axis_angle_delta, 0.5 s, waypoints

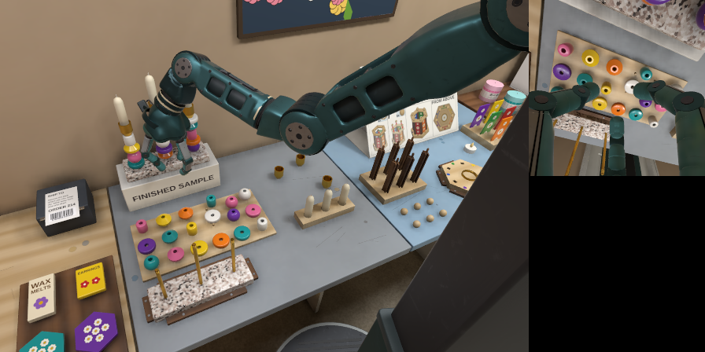R 347 470 192, 0 -1 -100, 22 -98 1, 45, tips 0 -31 152, 26 15 152, -27 15 152. Base. Camera -283 315 730, 73 -7 -68, -7 -100 3

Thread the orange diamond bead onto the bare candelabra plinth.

position: 0.0 0.1 -4.4; rotation: 0.88 -0.42 -0.23 0.3; gripper: 4.5; thumb: 0.0 0.0 0.0; index: 0.0 0.0 0.0; middle: 0.0 0.0 0.0
base: 0.0 0.0 0.0
